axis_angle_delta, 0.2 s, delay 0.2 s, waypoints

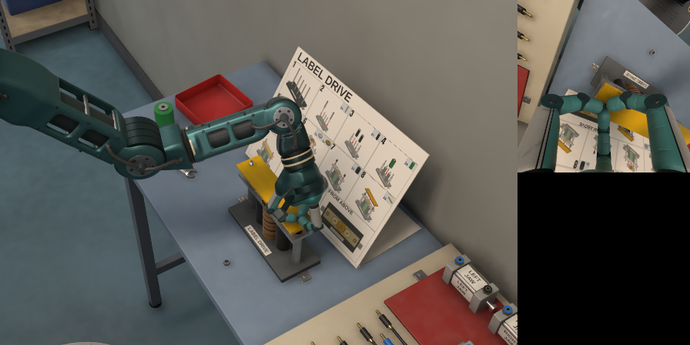R 538 -239 155, 1 0 -100, 3 100 0, 6, tips 0 -11 134, 12 7 136, -9 5 134. Base. Camera -37 -922 1263, 39 56 -74, 82 -57 1

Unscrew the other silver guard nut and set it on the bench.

position: -0.1 0.1 -0.5; rotation: 0.00 0.01 1.00 46.8; gripper: 1.1; thumb: 0.0 -0.3 0.4; index: -0.1 0.0 0.1; middle: -0.4 0.2 0.4
base: 0.0 0.0 0.0
